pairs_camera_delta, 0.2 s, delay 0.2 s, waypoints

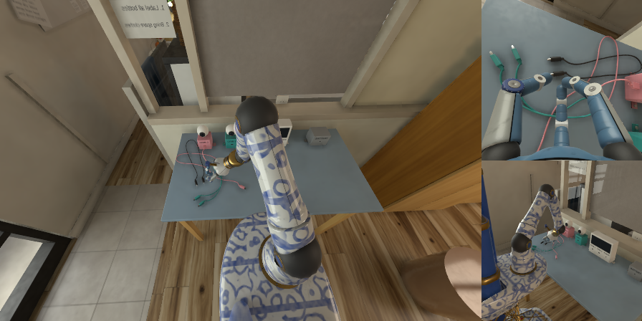R -164 68 832, -71 37 60, 17 -73 66, 12, tips 0 -26 146, 8 4 147, -7 4 147. Base. Camera 786, 0 -60 -80

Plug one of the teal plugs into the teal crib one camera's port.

position x=+0 y=+20 z=-16 rotation rx=+5.0 ry=-7.5 rz=-12.5 grip=-1 thumb thumb_x=+0 thumb_y=+0 thumb_z=+0 index index_x=-1 index_y=+0 index_z=+0 middle middle_x=+1 middle_y=+0 middle_z=+0 | base forward=+0 left=+0 turn_left=+0.0
